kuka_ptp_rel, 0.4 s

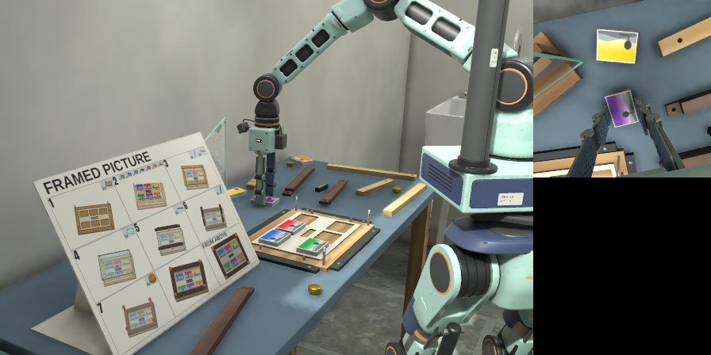R joints -40 57 23 83 -26 46 14, 352 476 26, -2 1 -100, 85 -53 -2, 45. Torso joints 385. Base. Camera -1103 680 516, 95 -13 -29, -13 -99 2

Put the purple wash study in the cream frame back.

PTP_REL {A1 0.30, A2 -1.88, A3 0.39, A4 0.76, A5 0.71, A6 1.10, A7 0.20}
GRIP(34.5)
